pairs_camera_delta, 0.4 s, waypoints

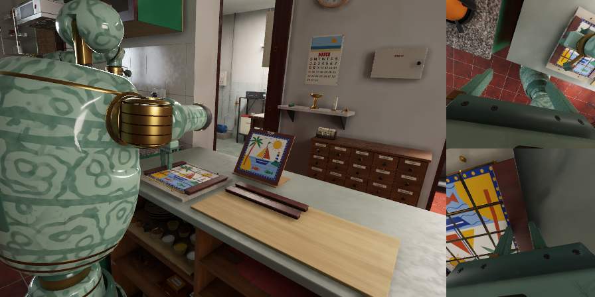R -256 75 1133, -5 96 26, -77 -21 60, 34. L -459 -190 1077, -6 97 26, 84 18 -50, 110. Base. Camera 413, 6 -97 -26

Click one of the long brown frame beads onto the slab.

R: position x=+0 y=-2 z=+0 grip=+13 | L: position x=+0 y=+0 z=+0 | base forward=+0 left=+0 turn_left=+0.0
